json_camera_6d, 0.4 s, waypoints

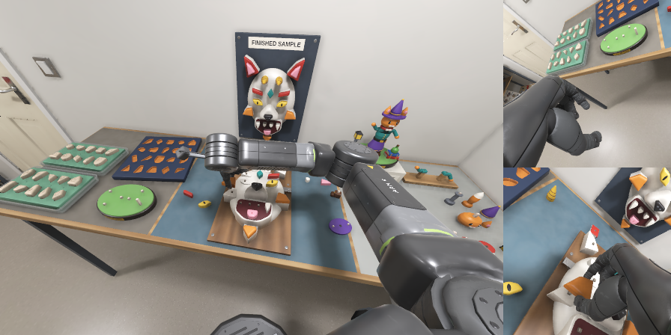R -69 42 593, -2 74 68, 13 -67 73, 16, tips 15 25 124, 15 68 125, 6 45 63, -10 43 56, -22 42 51. L -488 222 227, -1 74 68, 35 64 -69, 24, tips 15 -20 124, 15 -74 125, 6 -44 74, -10 -40 66, -21 -39 59. Base. Camera 549, 2 -74 -68
{"right": {"position": [-0.069, 0.042, 0.593], "rotation": [-0.992, -0.097, 0.082, 0.126, -0.669, 0.733], "gripper": 0.016, "thumb": [0.015, 0.025, 0.124], "index": [0.015, 0.068, 0.125], "middle": [0.006, 0.045, 0.063], "ring": [-0.010, 0.043, 0.056], "little": [-0.022, 0.042, 0.051]}, "left": {"position": [-0.488, 0.222, 0.227], "rotation": [0.937, -0.227, 0.265, 0.349, 0.639, -0.686], "gripper": 0.024, "thumb": [0.015, -0.020, 0.124], "index": [0.015, -0.074, 0.125], "middle": [0.006, -0.044, 0.074], "ring": [-0.010, -0.040, 0.066], "little": [-0.021, -0.039, 0.059]}, "base": [0.000, 0.000, 0.000]}

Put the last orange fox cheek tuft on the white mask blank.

{"right": {"position": [-0.068, 0.053, 0.602], "rotation": [-0.993, -0.091, 0.070, 0.113, -0.667, 0.737], "gripper": 0.001, "thumb": [0.015, 0.033, 0.122], "index": [0.016, 0.059, 0.123], "middle": [0.006, 0.045, 0.063], "ring": [-0.010, 0.043, 0.056], "little": [-0.021, 0.041, 0.052]}, "left": {"position": [-0.488, 0.222, 0.227], "rotation": [0.937, -0.226, 0.266, 0.349, 0.639, -0.685], "gripper": 0.024, "thumb": [0.015, -0.019, 0.124], "index": [0.016, -0.074, 0.125], "middle": [0.006, -0.044, 0.075], "ring": [-0.010, -0.040, 0.065], "little": [-0.021, -0.039, 0.059]}, "base": [0.000, 0.000, 0.000]}
